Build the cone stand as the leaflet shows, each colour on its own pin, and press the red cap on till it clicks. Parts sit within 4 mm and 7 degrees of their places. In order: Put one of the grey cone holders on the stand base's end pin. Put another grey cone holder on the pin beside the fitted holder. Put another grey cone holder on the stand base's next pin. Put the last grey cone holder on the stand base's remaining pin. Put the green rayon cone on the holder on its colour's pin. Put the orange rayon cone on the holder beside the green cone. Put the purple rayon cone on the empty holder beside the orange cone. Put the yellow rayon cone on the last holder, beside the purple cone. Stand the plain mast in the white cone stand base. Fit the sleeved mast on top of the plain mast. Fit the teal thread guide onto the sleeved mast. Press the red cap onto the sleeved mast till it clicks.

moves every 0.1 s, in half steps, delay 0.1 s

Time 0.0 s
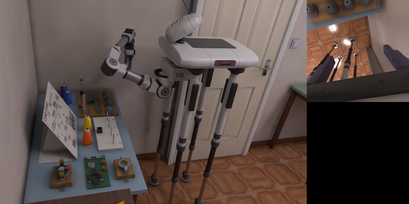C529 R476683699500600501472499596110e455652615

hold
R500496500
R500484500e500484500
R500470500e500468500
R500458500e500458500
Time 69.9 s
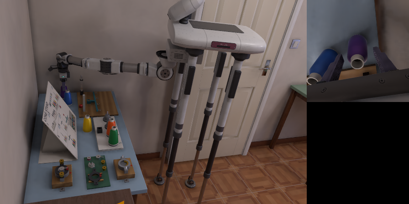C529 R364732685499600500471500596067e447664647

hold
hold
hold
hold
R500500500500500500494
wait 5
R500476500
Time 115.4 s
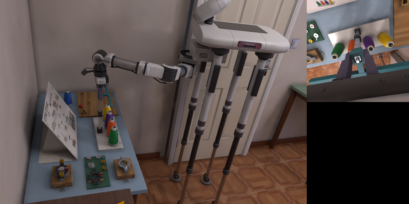C529 R447685583502600500473501596025e536637577

hold
hold
R500500500500500500523
hold
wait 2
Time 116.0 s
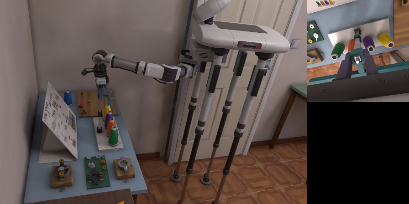C529 R447685583501600500473501596026e536637577

hold
hold
hold
hold
R500478500
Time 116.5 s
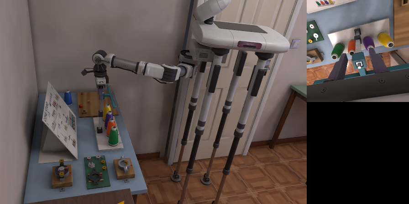C529 R447685583501600500473501596048e536637577

R499452503
R491426513
R483414526500500500497
R469420546
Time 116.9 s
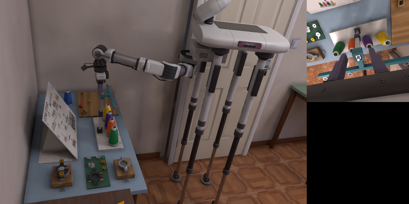C529 R446676584501600500473501596048e534633579

R457436563
R448460576
R443480585
R442494587
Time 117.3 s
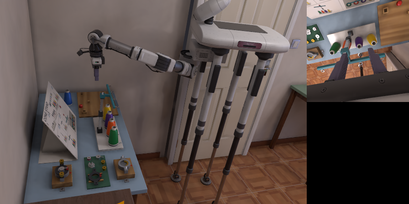C529 R438662596502600500473501596045e524626589

R442498587
R442500587499498503500
R440500588
R440502588
